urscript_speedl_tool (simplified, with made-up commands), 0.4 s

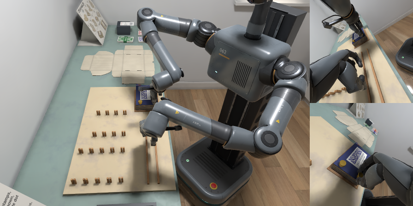R 20 739 886, 0 100 0, -8 0 100, 12, tips 17 32 123, 25 62 125, 6 60 123, -14 43 56. L 9 735 629, 2 100 1, 28 1 -96, 12, tips 17 -26 107, 26 -67 109, 6 -44 74, -13 -40 67. Base. Camera 814, 2 65 76, 100 -3 0

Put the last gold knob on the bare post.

right: speedl(in_tool([0.001, 0.000, 0.000, 0.00, 0.00, 2.01]), a=5)
right: rq_move(255)
right: set_thumb([0.001, 0.008, -0.004])
right: set_index([0.000, -0.003, -0.002])
right: set_middle([0.000, -0.003, -0.001])
right: set_ring([0.000, 0.000, 0.000])
left: speedl(in_tool([0.000, 0.000, 0.000, 0.00, 0.00, 0.00]), a=5)
left: rq_move(222)
left: set_thumb([0.000, 0.000, 0.000])
left: set_index([0.000, 0.000, 0.000])
left: set_middle([0.000, 0.000, 0.000])
left: set_ring([0.000, 0.000, 0.000])
set_base([0.000, 0.000, 0.000])
